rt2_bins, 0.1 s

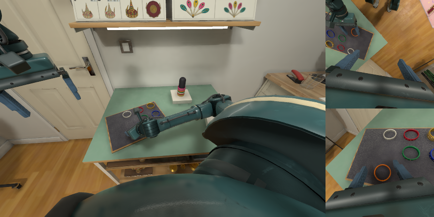R 479 -148 866, 73 14 -67, 19 -98 0, 74. L 478 49 1150, 0 0 -100, 0 100 0, 110. Base. Head -38 43. Camera 94 -51 1352, 57 -45 -68, -62 -79 0

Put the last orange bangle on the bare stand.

0 128 128 122 128 128 128 83 128 128 128 128 128 128 0 128 128 128 128 128
